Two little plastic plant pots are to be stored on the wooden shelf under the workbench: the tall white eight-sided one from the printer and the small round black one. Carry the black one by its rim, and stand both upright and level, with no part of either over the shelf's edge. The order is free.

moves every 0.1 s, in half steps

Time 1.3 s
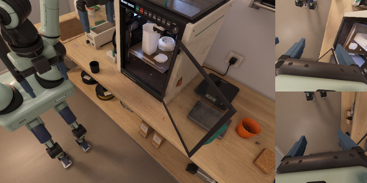C551 R436598329500600500569500572094e364561329 L469577384500600500569500573094e419556425

hold
L510510494500496500500
L527524486498492499500
L549546476498486496500
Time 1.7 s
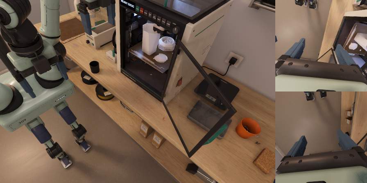C551 R436598329500600500569500572094e364561329 L471579383500600500567500574094e419556425

L570564464496480495500
L584578459496474495500
L594586455495470492500
L599590454493468491500
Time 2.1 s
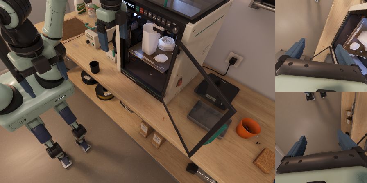C551 R436598329500600500569500572094e364561329 L484592376503600498555500583094e427559423

L601592455493466489500
L600594457493464489500
L602596458494462487500
L602596460493462484500
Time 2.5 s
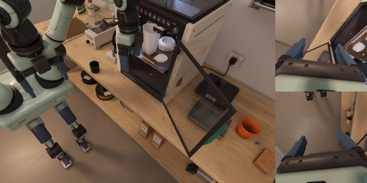C551 R436598329500600500569500572094e364561329 L501607369510599496537500593094e438564420

L602598465495460481500
L601596471494458478500
L595592477495456476500
L588586485495456476500
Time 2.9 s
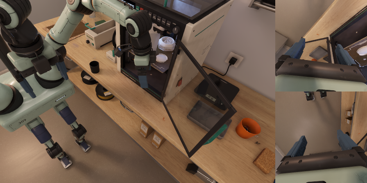C551 R436598329500600500569500572094e364561329 L517623364522598497514500599094e448570417

L580580491496458475500
L569572501499458474500
L559564509501460470500
L550554518502460469500
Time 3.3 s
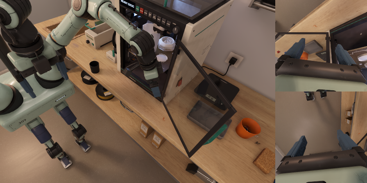C551 R436598329500600500569500572094e364561329 L528635364536593504490499600094e452574414

L540548526504462470500
L528538535507462469500
L519532543508462467500
L508522553510464467500e491492504
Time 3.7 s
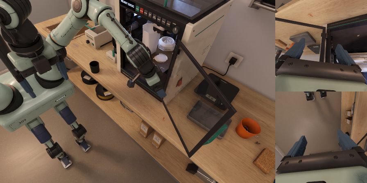C551 R436598329500600500569500572094e364561329 L533642370550585517469500595094e452574412

L499514560512464468500
L489506570514466469500
L478498577515466467500
L468488586518468466500
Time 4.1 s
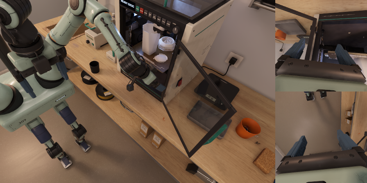C551 R436598329500600500569500572094e365561329 L531643382560573534451500587094e450572413

L458482596520470466500
L448472604522470467500
L440466611524472468500
L432458615524474470500
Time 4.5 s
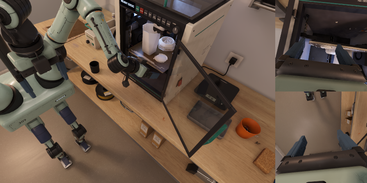C551 R436598329500600500569500572094e365561329 L522638399565556552438500578094e444567416

L428454615525476473500
L432456608523480476500
L440460597519484479500
L457468581516488484500
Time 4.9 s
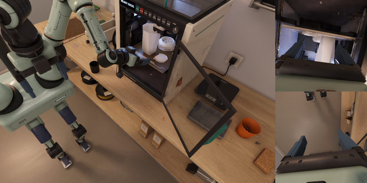C551 R436598329500600500569500572094e365561329 L512631416566539564430500571094e435562422

L471476564512490488500
L485486545
L492494525504496498500
hold
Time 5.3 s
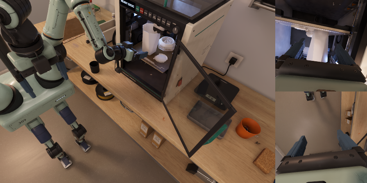C551 R436598329500600500569500572094e364561329 L509629423565534568427500569094e431560425

L499500502
hold
hold
L513508510
L526518522
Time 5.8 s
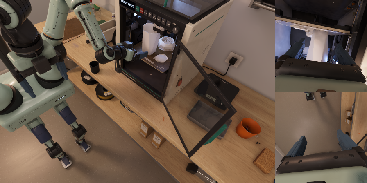C551 R436598329500600500569500572094e364561329 L510629424565534568427500569094e431561424

L540524538
L550526546
L549520547
L545514542
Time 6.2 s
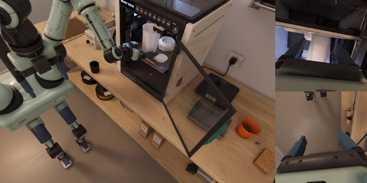C551 R436598329500600500569500572094e364561329 L517633431564534569427500568094e435562424

L538508538
L534504536
L534502536
L534502536
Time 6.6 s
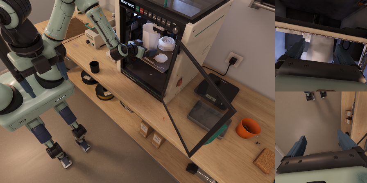C551 R436598329500600500569500572094e364561329 L523634437564534568427500568094e437563424

L533502535
L528500531
L518500520
L510500511
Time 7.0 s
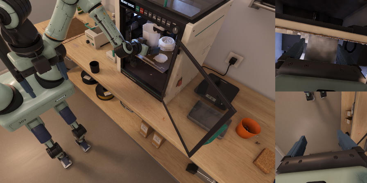C551 R436598329500600500569500572094e364561329 L528634442564534568427500569094e438564425

L503500502
hold
hold
L500500500500500500495
hold
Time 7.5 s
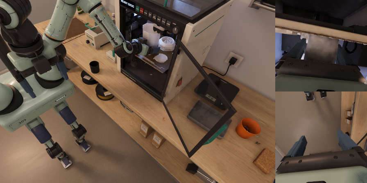C551 R436598329500600500569500572094e364561329 L528634442564534568427500569089e439564425

L500500500500500500495
hold
L500500500500500500495
hold
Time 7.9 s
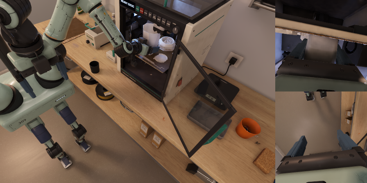C551 R436598329500600500569500572094e364561329 L528634442564534568427500569080e439564425

L500500500500500500495
hold
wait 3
L500498500
L498496496
